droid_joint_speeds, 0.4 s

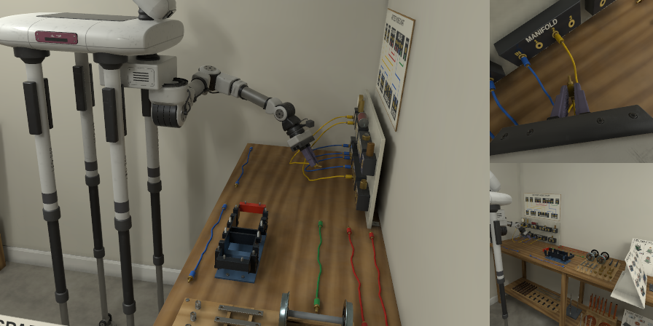R joints -87 99 101 115 88 37 -3, 749 168 82, 58 -27 -77, -42 -91 0, 12. Torso joints 684. Base. Camera 740 -1475 717, -14 92 -37, 98 17 4

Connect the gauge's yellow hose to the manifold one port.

[0.45, 0.06, 0.11, -0.17, 0.97, 0.22, -1.68, 1.00, -0.001, 0.000, 0.000, 0.000]
